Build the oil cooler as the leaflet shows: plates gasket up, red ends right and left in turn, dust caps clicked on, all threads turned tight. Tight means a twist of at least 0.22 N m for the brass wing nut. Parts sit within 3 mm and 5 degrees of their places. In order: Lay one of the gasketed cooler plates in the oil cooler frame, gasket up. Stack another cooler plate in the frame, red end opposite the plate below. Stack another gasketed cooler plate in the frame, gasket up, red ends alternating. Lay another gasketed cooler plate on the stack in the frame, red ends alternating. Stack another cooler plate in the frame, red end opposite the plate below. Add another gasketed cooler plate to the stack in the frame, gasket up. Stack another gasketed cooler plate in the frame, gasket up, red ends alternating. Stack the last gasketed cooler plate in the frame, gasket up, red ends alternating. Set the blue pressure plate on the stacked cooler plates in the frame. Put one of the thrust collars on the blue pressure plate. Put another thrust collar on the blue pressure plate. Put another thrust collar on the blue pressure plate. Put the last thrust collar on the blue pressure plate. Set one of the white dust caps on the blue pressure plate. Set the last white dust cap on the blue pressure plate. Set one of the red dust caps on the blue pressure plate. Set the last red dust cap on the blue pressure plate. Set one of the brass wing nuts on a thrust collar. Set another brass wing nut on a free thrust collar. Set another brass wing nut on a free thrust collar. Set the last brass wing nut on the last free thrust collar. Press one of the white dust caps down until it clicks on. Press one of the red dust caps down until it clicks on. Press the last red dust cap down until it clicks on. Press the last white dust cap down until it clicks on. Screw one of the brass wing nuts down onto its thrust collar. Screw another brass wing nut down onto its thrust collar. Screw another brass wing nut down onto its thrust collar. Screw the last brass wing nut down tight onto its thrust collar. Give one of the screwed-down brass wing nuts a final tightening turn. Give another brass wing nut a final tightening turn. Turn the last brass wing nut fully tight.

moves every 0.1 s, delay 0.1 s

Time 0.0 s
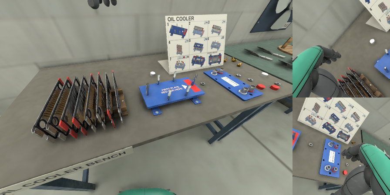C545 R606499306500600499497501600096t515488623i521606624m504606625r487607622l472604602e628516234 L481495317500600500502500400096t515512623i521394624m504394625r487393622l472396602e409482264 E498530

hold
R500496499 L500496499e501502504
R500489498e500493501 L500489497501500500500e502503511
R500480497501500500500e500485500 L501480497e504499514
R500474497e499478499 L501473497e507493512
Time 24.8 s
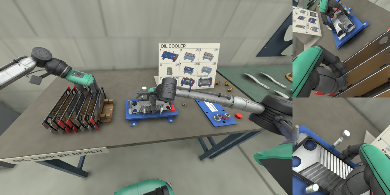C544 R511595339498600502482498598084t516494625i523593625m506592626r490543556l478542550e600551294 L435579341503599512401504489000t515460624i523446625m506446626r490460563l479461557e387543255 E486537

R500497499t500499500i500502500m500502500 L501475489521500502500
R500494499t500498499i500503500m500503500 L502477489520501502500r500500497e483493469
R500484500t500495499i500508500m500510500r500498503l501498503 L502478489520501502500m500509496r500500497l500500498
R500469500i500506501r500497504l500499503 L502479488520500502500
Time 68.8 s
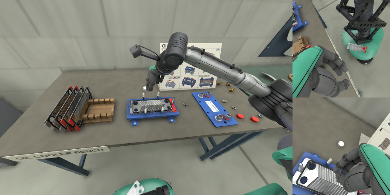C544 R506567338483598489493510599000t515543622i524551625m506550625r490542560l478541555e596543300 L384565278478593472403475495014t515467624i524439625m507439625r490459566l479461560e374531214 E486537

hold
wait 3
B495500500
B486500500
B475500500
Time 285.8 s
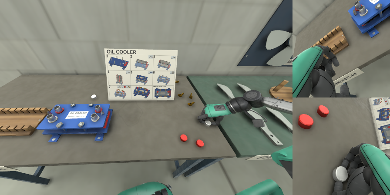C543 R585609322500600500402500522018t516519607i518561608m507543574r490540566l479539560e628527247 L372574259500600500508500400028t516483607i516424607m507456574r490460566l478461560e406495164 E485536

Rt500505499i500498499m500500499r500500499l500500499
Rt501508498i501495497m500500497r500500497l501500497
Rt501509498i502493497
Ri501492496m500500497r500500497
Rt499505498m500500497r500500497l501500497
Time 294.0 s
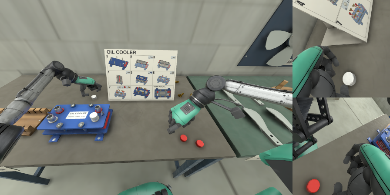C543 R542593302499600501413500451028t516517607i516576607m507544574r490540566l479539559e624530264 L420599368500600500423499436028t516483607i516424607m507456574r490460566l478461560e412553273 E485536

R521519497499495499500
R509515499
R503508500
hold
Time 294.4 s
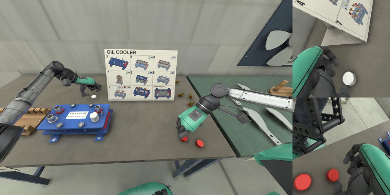C543 R548599301500600500415500447028t516517607i516576607m507544574r490540566l479539559e625530262 L420599368500600500423500436028t516483607i516424607m507456574r490460566l478461560e412554273 E485536

hold
L499510499
L498520498500501499500
R500500500 L499523498
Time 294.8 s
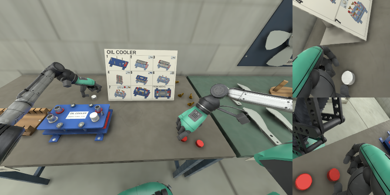C543 R548599301500600500415500447028t516517607i516576607m507544574r490540566l479539559e625530262 L420604368500600500423500436028t516483607i516424607m507456574r490460566l478461560e413555273 E485536

L500517500t500497499i500503500
L500509500t501494500i501505501
Li501505500
Li500505500
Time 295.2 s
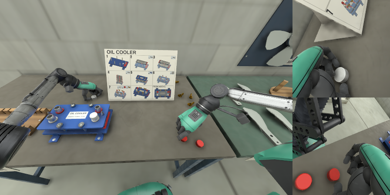C543 R548599301500600500415500447028t516517607i516576607m507544574r490540566l479539559e625530262 L420608368501600500423500437021t517478607i517428608m507456574r490460566l478461560e414555274 E485536

Li500505500
Li500505501
Lt499504500i500504501
Li500505500
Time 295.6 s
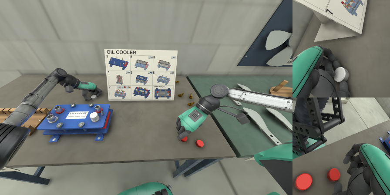C543 R548599301500600500415500447028t516517607i516576607m507544574r490540566l479539559e625530262 L420608368501600500423500436018t517477607i517433608m507456574r490460566l478461560e414555274 E485536

Li500505500
Lt500502500i501505500
Li501505500
Li500500501
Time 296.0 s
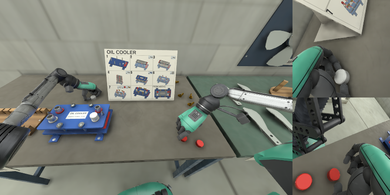C543 R548599301500600500415500447028t516517607i516576607m507544574r490540566l479539559e625530262 L420608368501600500423500436019t516481607i518439608m507456574r490460566l478461560e414555274 E485536

Lt500496499i500502499m500501499r500500499l501500499
Lt500492498i500504497m500500497r500500497l501500497
Lt500490497i501507496
Lt500493498m500500497r500500497
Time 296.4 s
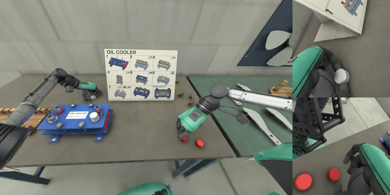C543 R548599301500600500415500447028t516517607i516576607m507544574r490540566l479539559e625530262 L420608368501600500423500436016t517477607i518437608m507456572r490460564l479461558e414555274 E485536

Lt501493498i502510496m500500497r500500497l501500497
Lm500500497
Lt500495497m500500497r500500497
Lt499495497m500500497r500500497l500500498
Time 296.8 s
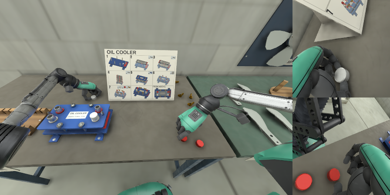C543 R548599301500600500415500447028t516517607i516576607m507544574r490540566l479539559e625530262 L420608368501600500423500436015t518476607i518436608m507456568r491460561l480461555e414555274 E485536

hold
L501497500m500500497r499499497l500500498
L500490498
L496474488500499500500m500500497l500499498
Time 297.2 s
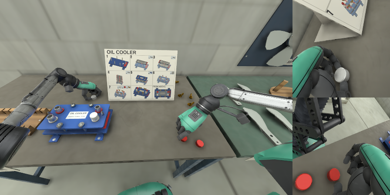C543 R548599301500600500415500447028t516517607i516576607m507544574r490540566l479539559e625530262 L420606367501600500423500436014t517475608i518436609m507456565r490460558l479461553e413555273 E485536

L493460475500498500500
L490450466500498500500m500499498r500499499
L489446463500498499500
L489446462499498499500r500498499l500499499
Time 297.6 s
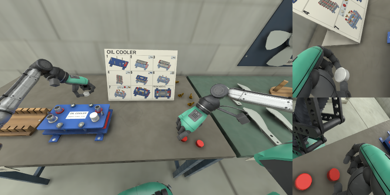C543 R548599301500600500415500447028t516517607i516576607m507544574r490540566l479539559e625530262 L416587355500600501425500434015t517475608i518436609m507455563r490459557l479460551e400559261 E485536

L489450461499497499500
L486465453499497499500e471497463
L483483443499496499500e469501450
L482496441499496499500e472502443
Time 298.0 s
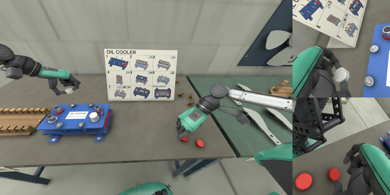C543 R548599301500600499415500447028t516517607i516576607m507544574r490540566l479539559e625530262 L410572336500600501428500430015t517475608i518436609m507455563r490457556l478459551e387558245 E485536

L483499445499497499500
L486500454499497499500
L489501463
L493505475499499499500
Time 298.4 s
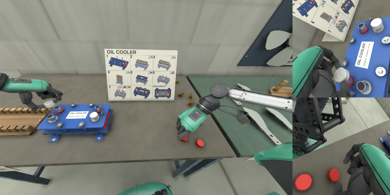C543 R548599301500600500415500447028t516517607i516576607m507544574r490540566l479539559e625530262 L404573316500600501431500427015t517475608i518436609m507455563r490457556l478459551e380556224 E485536

L496509487
L498512495
L499512499
L500511500
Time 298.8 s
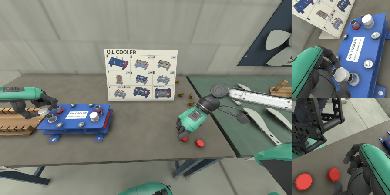C543 R548599301500600500415500447028t516517607i516576607m507544574r490540566l479539559e625530262 L403577312501600500431500427015t517475608i518436609m507455563r490457556l478459551e379555218 E485536

L500508500
L500505500
hold
hold
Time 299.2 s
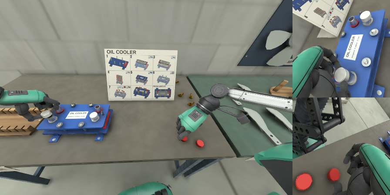C543 R548599301500600500415500447028t516517607i516576607m507544574r490540566l479539559e625530262 L403579313501600500431500427015t517475608i518436609m507455563r490457556l478459551e379556218 E485536

hold
L501502500
L502504500
L502505500
L501505500
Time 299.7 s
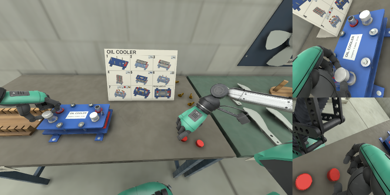C543 R548599301500600500415500447028t516517607i516576607m507544574r490540566l479539559e625530262 L403581313501600500431500427015t517475608i518436609m507455563r490457556l478459551e379556218 E485536

L500505500
L500505500
hold
hold
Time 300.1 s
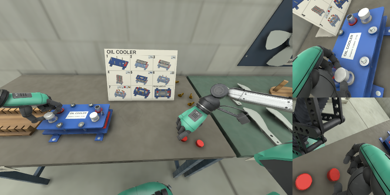C543 R548599301500600500415500447028t516517607i516576607m507544574r490540566l479539559e625530262 L403583313501600500431500427015t517475608i518436609m507455563r490457556l478459551e379557217 E485536

Lt498496497i502512494
hold
L500500499
L500503499
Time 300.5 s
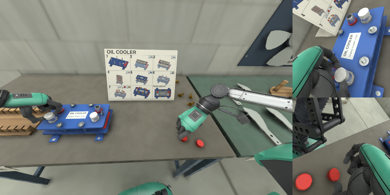C543 R548599301500600500415500447028t516517607i516576607m507544574r490540566l479539559e625530262 L403583313501600500431500427015t516475608i518436609m507455563r490457556l478459551e379557217 E485536

L499505500t499497498i501509496
Lt500499499i500503499
Lt500501500i500499500
Lt500502500
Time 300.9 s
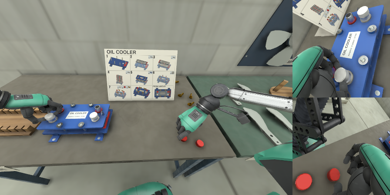C543 R548599301500600500415500447028t516517607i516576607m507544574r490540566l479539559e625530262 L403584313501600500431500427016t517476608i518435609m507455563r490457556l478459551e379557217 E485536

Lt500502500i500498500
Lt500503500i500498500
Lt499506500i499493500m500501502r500501501l500501501
Lt498508500i498489499m500501506r500503503l501502503
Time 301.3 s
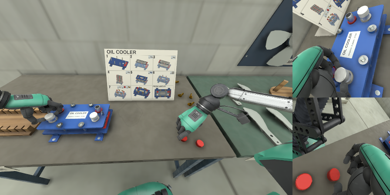C543 R548599301500600500415500447028t516517607i516576607m507544574r490540566l479539559e625530262 L403584313501600500431500427021t516479608i518432609m507455563r490458556l478459551e379557217 E485536

Lt499504499i499491499m500502507r500502506l500502505
Lt500500499i499496499m500501507r500501504
Lm500500506r500500503l500500502
Lr500500502l501499503
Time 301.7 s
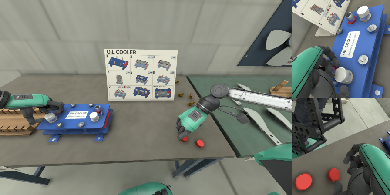C543 R548599301500600500415500447028t516517607i516576607m507544574r490540566l479539559e625530262 L403584313501600500431500427028t516483607i516424608m507457571r490460561l478461556e379557217 E485536

Lr500500502
L500498500r500500502
L500494500m500500501r500500502l500500502
L500488500r500500502
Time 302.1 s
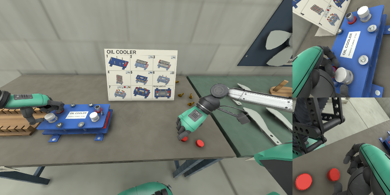C543 R548599301500600500415500447028t516517607i516576607m507544574r490540566l479539559e625530262 L403583313501600500431500427027t516482607i516424608m507457574r490460564l479460558e379557217 E485536

L499483498500499500500r500500502
L495485490500495500500l500501501
L489489481500491500500
L486492476500490500500
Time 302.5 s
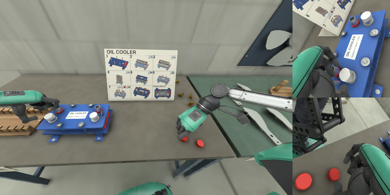C543 R548599301500600500415500447028t516517607i516576607m507544574r490540566l479539559e625530262 L401577309501600500437500423027t516482607i516424608m507457574r490460566l478461560e377552212 E485536

L487492476500490500500e497478467
L488491475500489500500e505506473
L485491470499487500500e515537477
L480491465499485500500e520545478
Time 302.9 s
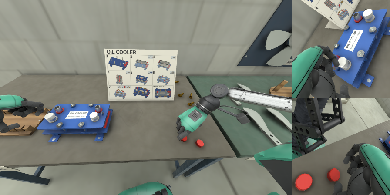C543 R548599301500600500415500447028t516517607i516576607m507544574r490540566l479539559e625530262 L395574298500600501450501413027t516482607i516424608m507457574r490460566l478461560e379553199 E485536

L476491460499482500500
L472496452499479500500
L469498446499476501500e532531467
L469500445499476501500e533525469
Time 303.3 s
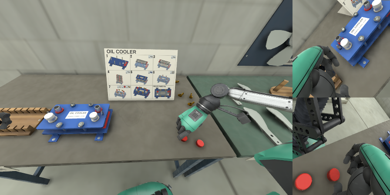C543 R548598301500600500415500447028t516517607i516576607m507544574r490540566l479539559e625529262 L384571279500600501478501403027t516482607i516424608m507457574r490460566l478461560e391569187 E485536

L472500449499478500500
L476501457498481500500
L481504469498486500500
L489509482499492500500
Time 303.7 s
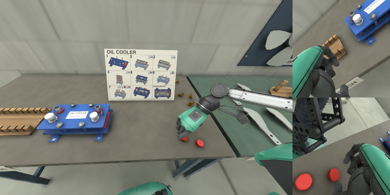C543 R548599301500600500415500447028t516517607i516576607m507544574r490540566l479539559e625530262 L374571262500600501503501400027t516482607i516424608m507457574r490460566l478461560e400575180 E485536

L495510492499496500500
L499506497
hold
hold
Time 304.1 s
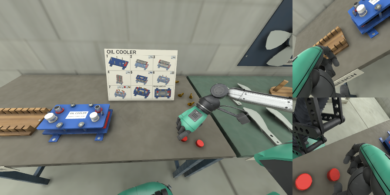C543 R548599301500600500415500447028t516517607i516576607m507544574r490540566l479539559e625530262 L372575258500600500509500400027t516482607i516424608m507457574r490460566l478461560e405578178 E485536

hold
hold
R499513500501499500500
R497525500
R497526500
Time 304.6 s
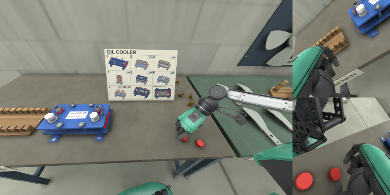C543 R548604301500600500415500447028t516517607i516576607m507544574r490540566l479539559e624531264 L373575258500600500509500400027t516482607i516424608m507457574r490460566l478461560e405578178 E485536

R499519501t500503500i500497501
R500510500t501505500i501495501
Rt501505500i501495500
Ri501495501
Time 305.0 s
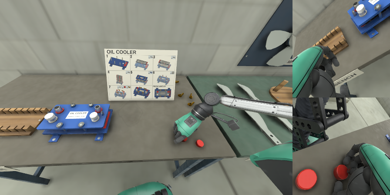C543 R547609301500600500415500447022t517521607i517572607m507544574r490540566l479539559e624532266 L373575258500600500509500400027t516482607i516424608m507457574r490460566l478461560e405578178 E485536

Rt500502500i500495501
R501501501
Rt499496500i500496501
Ri500496501
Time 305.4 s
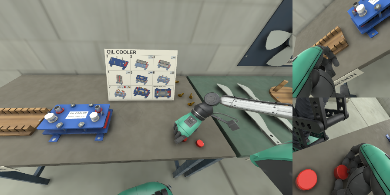C543 R547609301500600500415500447018t517522607i517567607m507544574r490540566l479539559e624532265 L373575258500600500509500400027t516482607i516424608m507457574r490460566l478461560e405578178 E485536

Ri501496501
Ri500496501
Ri500496501
Ri500496501
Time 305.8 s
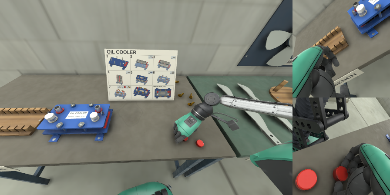C543 R547609301500600500415500447019t516518607i518562608m507544574r490540566l479539559e624532266 L373575258500600500509500400027t516482607i516424608m507457574r490460566l478461560e405578178 E485536

Ri500495501
hold
Rt500504499i500498499
Rt501508498i501496497m500500497r500500497l500500498
Rt501510498i501494496
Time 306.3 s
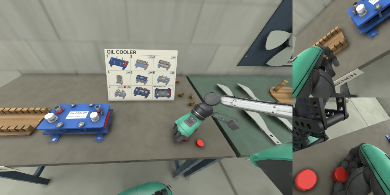C543 R547609301500600500415500447017t516519607i518560608m507544574r490540566l479539559e624532266 L373575258500600500509500400027t516482607i516424608m507457574r490460566l478461560e405578178 E485536

Rm500500497r500500497l501500497
Rt500506498m500500497r500500497
Rm500500497r500500497l501501498
Ri502490496m500500497r500500497l500500498
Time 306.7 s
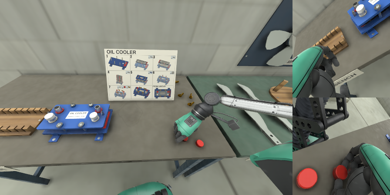C543 R547609302500600501415500447014t517524607i518563608m507544570r490540562l479540556e624532265 L373575258500600500509500400027t516482607i516424608m507457574r490460566l478461560e405578178 E485536

hold
Rm500500497r500500497l500500498
R500498499
R496491500
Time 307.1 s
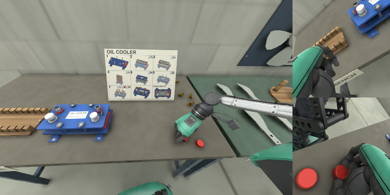C543 R547608301500600500415500447014t518524607i518563608m507544566r491540559l479540553e624532265 L373575258500600500509500400027t516482607i516424608m507457574r490460566l478461560e405578178 E485536

R477475505t498502498i501491496m500500497r499501498l500501498
R457461510t498499498i501493497
R446454513t498498498i501494497m500501498e481510540
R444453513i501494497r500502500e474506546
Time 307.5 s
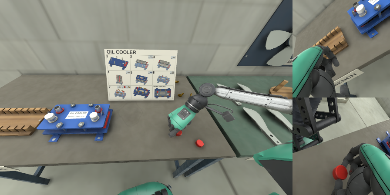C543 R532595305500600501415500447016t516522607i518562608m507544563r490541557l479541552e619535275 L372574258499600500509500400027t516482607i516424608m507457574r490460566l478461560e404578178 E485536

R445454513i501495498
R445457512t500502499m500500501 L500500500
R442464513500500501500
R438473514r500501499
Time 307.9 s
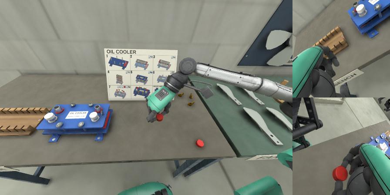C543 R509577311500600500416501446017t516521606i518561608m507545564r490542557l479541552e604536295 L372574258499600500509500400027t516482607i516424608m507457574r490460566l478461560e404578178 E485536

R434486515t500503499i501494498m500500499l500501500e444498540
R431495516t500504499i501493497e439497535
R430500517t500505498e435498528
R430501517t500506498i502491496e433499521
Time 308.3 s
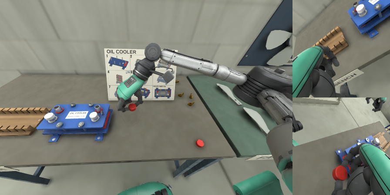C543 R481573317501600500416501446016t517522607i518562608m507545563r490543556l478542551e578535311 L373574258500600500509500400027t516482607i516424608m507457574r490460566l478461560e405578178 E485536

R434500516i502491495l500500499e435497514
R440501514e441499507
R449501513t499504497e448498502
R459502511e459498498
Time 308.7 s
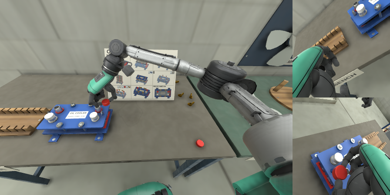C543 R455573323501600500416501446015t517524608i518563608m507545563r490543556l478542551e552534314 L373575258500600500509500400027t516482607i516424608m507457574r490460566l478461560e405578178 E485536

R475508507
R488512504
R497515503t499502498i501491496
R499513502t499500498i501494497
